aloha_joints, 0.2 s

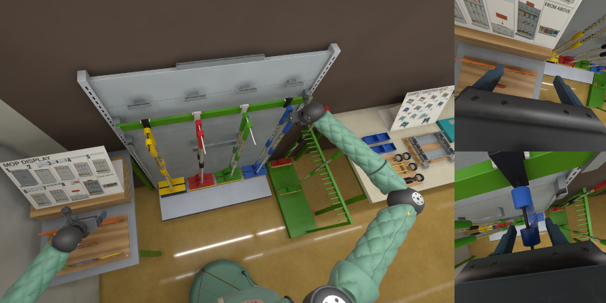R joints 73 69 -71 99 71 -73 33, 841 -533 371, 43 -2 -90, -5 -100 0, 60. L joints 76 90 -89 128 60 -55 44, 622 503 291, 51 -2 -86, -5 -100 0, 102. Torso joints 858. Base. Camera 339 67 1355, 37 -20 -91, -28 -95 9
[1.321, 1.577, -1.561, 2.236, 1.046, -0.967, 0.775, 0.93, 1.278, 1.209, -1.233, 1.729, 1.244, -1.267, 0.576, 0.54, 0.858, 0.000, 0.000, 0.000]

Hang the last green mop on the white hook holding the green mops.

[1.321, 1.578, -1.562, 2.237, 1.045, -0.965, 0.775, 0.93, 1.290, 1.223, -1.221, 1.751, 1.255, -1.291, 0.579, 0.54, 0.858, 0.000, 0.000, 0.000]
